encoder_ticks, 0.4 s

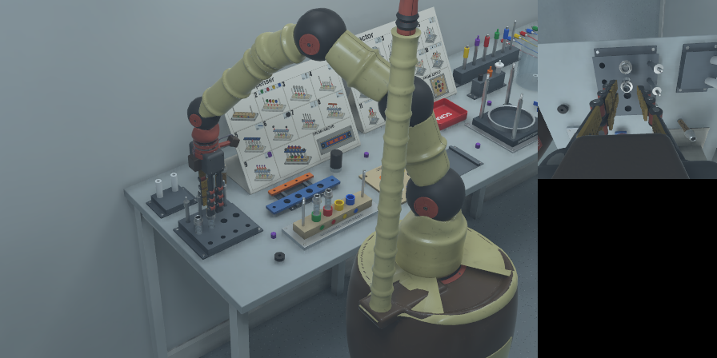R joints -27 23 28 88 0 41 -65, 561 276 106, 0 0 -100, 100 4 0, 35. Torso joints 271. Base. Camera -969 1108 1460, 67 -45 -59, -56 -83 -1
1735,2309,2365,3044,2046,2520,1311,35,271,0,0,2048

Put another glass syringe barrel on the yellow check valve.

1735,2333,2379,3037,2046,2489,1311,35,271,0,0,2048
